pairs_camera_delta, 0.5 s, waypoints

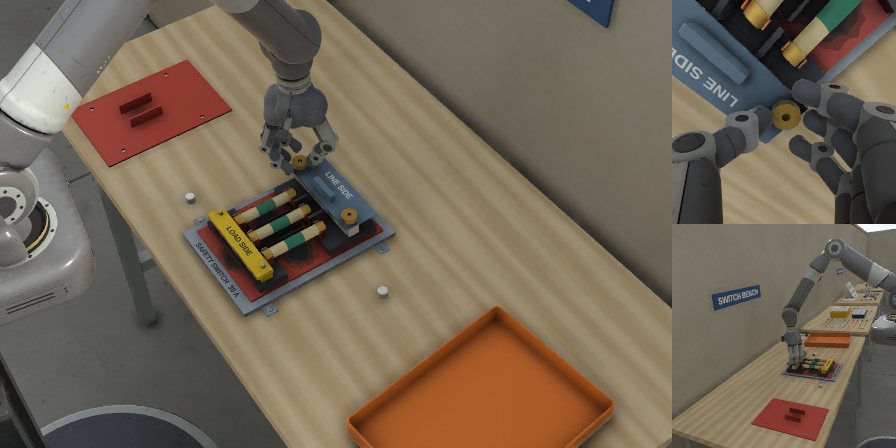R -66 -127 1887, 4 66 75, -97 -16 19, 29, tips 0 -23 176, 30 15 175, 0 29 179, -30 17 176. Base. Camera 2293, -4 -66 -75

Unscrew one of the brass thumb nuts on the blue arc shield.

position x=-2 y=+2 z=-1 rotation rx=+2.5 ry=+43.7 rz=+50.4 grip=+8 thumb thumb_x=+0 thumb_y=-8 thumb_z=+0 index index_x=+0 index_y=+13 index_z=+2 middle middle_x=+0 middle_y=+0 middle_z=+0 ring ring_x=+0 ring_y=+12 ring_z=+2 | base forward=+0 left=+0 turn_left=+0.0
